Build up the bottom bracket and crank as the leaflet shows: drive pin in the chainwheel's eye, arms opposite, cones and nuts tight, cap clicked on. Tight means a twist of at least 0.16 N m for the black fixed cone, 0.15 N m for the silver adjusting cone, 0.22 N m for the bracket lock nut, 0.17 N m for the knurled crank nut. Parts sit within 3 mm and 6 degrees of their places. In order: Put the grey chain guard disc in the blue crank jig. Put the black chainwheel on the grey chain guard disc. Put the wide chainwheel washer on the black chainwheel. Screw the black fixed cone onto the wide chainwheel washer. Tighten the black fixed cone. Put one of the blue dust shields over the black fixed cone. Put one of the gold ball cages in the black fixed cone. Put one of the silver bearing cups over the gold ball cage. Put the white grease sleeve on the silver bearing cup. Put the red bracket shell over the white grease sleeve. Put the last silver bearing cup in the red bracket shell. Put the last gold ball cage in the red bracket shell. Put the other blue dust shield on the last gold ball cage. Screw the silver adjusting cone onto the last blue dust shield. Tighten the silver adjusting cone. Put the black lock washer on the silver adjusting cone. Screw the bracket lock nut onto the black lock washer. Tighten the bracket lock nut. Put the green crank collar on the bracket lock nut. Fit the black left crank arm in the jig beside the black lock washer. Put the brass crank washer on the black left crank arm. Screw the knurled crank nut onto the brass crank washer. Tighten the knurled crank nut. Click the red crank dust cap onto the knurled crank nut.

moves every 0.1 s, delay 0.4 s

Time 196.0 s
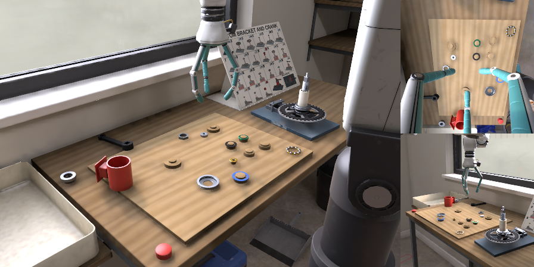C527 R508587475500600500526500404070t500459699i536521699m465521699e593498491

R449506453500503500500
R449507453
R449508453500502501500
R449510453500502501500
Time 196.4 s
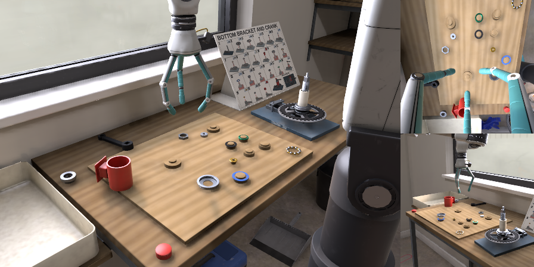C527 R490590460500600500523500403070t500459699i536521699m465521699e572506491

R450512454e443514474
R454517457501502501500
R460521463
R473524474
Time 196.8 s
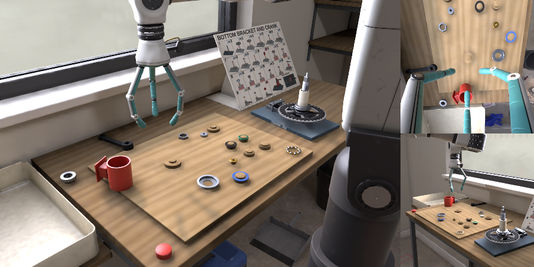C527 R472593446501600500520499402070t500459699i536521699m465521699e550514486

R485523484
R494516493
hold
R500502499
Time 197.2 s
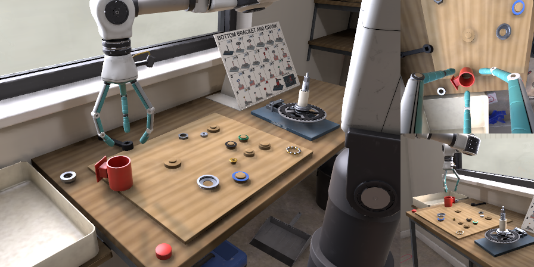C527 R456598432501600500518500402070t500459699i536521699m465521699e532519477

R501500499500500500500
hold
hold
R500506500500501500500
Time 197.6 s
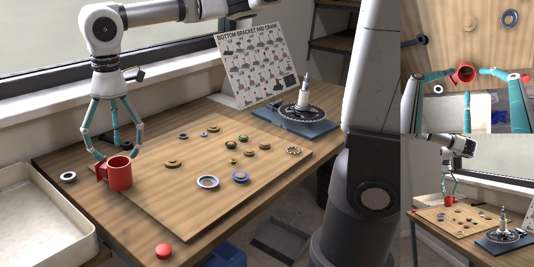C527 R452605428500600500518500402070t500459699i536521699m465521699e528522473

R500512501
R500517501
R501517500
R501515500
R501513499
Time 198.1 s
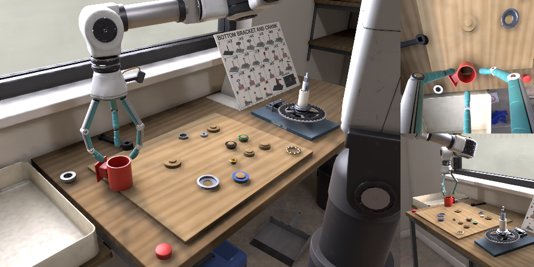C527 R452605429500600500518500402070t500459699i536521699m465521699e528522473

R500509499
hold
hold
hold
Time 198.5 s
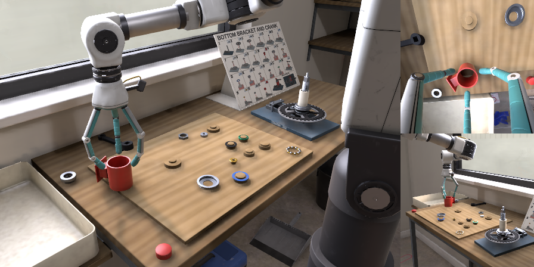C527 R452611429500600500517500401070t500459699i536521699m465521699e528525473

hold
hold
hold
R502498499
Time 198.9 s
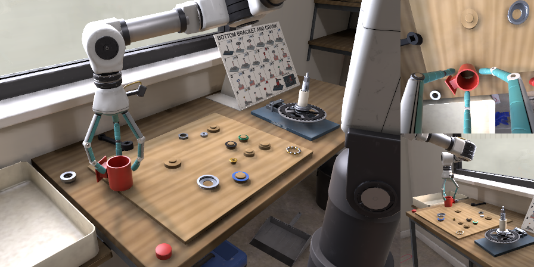C527 R452614429500600500517500401070t500459699i536521699m465521699e528526472

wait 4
R501499499t500505500i496498500m504497500
hold
Rt500505500i496498500m504497500
Rt500505500i496498500m504498500
Rt500505500i496498500m504498500
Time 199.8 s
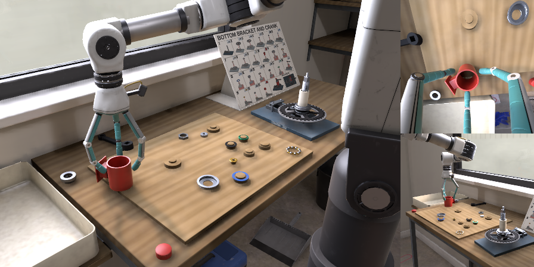C527 R452613429500600500517500401070t500459699i536521699m465521699e528526472

Rt500505500i496498500m500501500
Rt500499500i496497500m499500500
R501499498t500503499i496497499m505497499
Rt500510498i489493497m514491497
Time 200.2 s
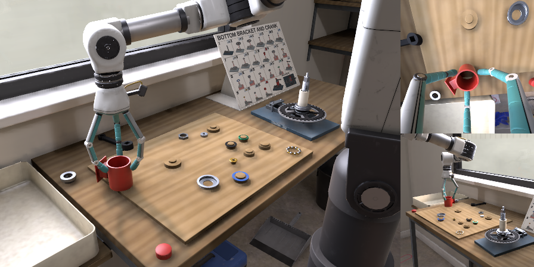C527 R452614429500600500517500401059t500465699i531518699m469518699e529526472

Rt500517496i481489495m521488495
Rt500519495i479489494m522488494
Rm521488494
Rt500517496i480488494
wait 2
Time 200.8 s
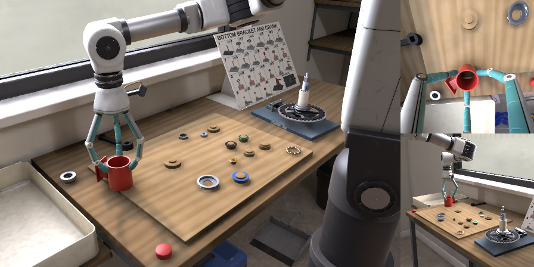C527 R452614429500600500517500401053t500468699i528516699m470517699e529526472

R501491498
R501483499
R504470501
R508462506500501500500
R520459515500504500500
R532462525500509500500
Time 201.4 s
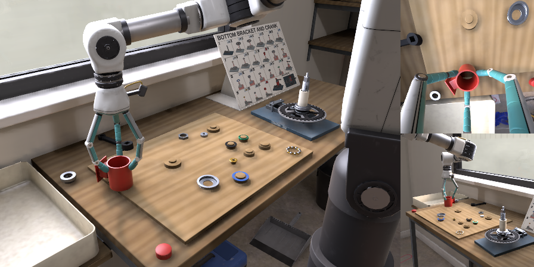C527 R452614429500600500517500401053t500468699i528516699m470517699e529526472

R543467535500514500500
R549471540500517500500
R552474542500520500500
R552475542500522500500
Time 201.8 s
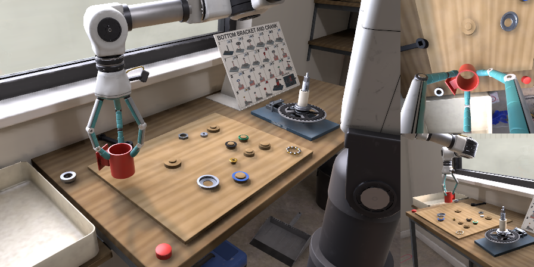C527 R455603431500600500516500401053t500468699i528516699m470517699e531521476

R552477541500523500500
R550478541500524499500
R549480539500525499500
R546481538500525499500
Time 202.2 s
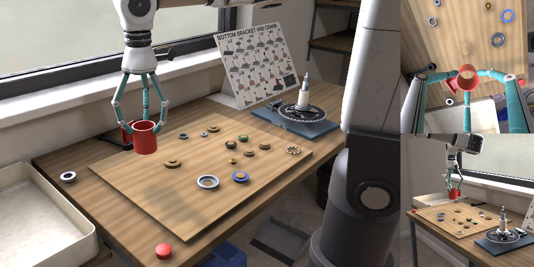C527 R470594444500600500498500400053t500468699i528516699m470517699e548515485

R545482536501525500500
R544482535501524500500
R544483535501524500500
R543484534500525499500
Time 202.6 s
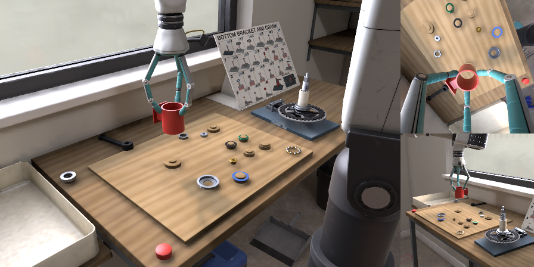C527 R487587458500600500471499404053t500468699i528516699m470517699e569508490

R542484533500525499500
R542484532500525499500
R544484531500524500500
R545484529501525500500
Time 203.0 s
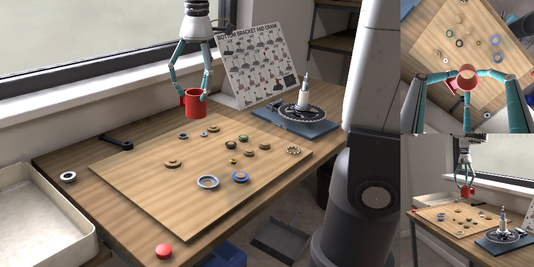C527 R501582470500600500446500416053t500468699i528516699m470517699e587501491

R546484528501525500500
R546485527501525500500e546473481
R547485526500524500500e544476479
R548484526500524500500
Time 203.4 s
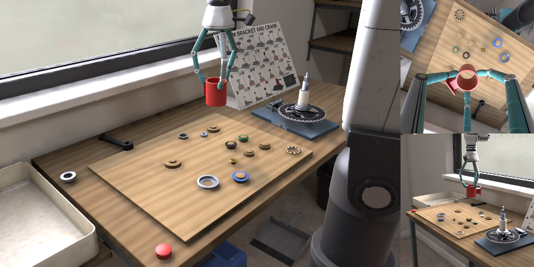C527 R515578481500600500424500435053t500468699i528516699m470517699e603492488

R550482525500524500500
R551482525500525500500
R553481526501525500500
R554481527501525499500
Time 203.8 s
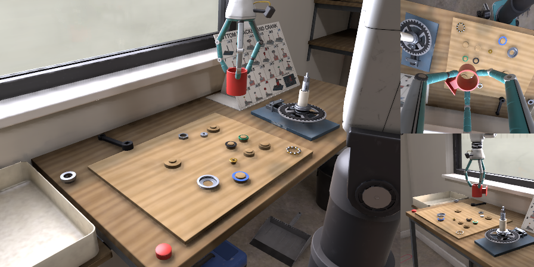C527 R531574490500600500409500459053t500468699i528516699m470517699e618483482

R557484529501525499500e533483471
R560488530500524499500t500515497i480487494m521486494
R562493532500523500500
R563496532500522500500
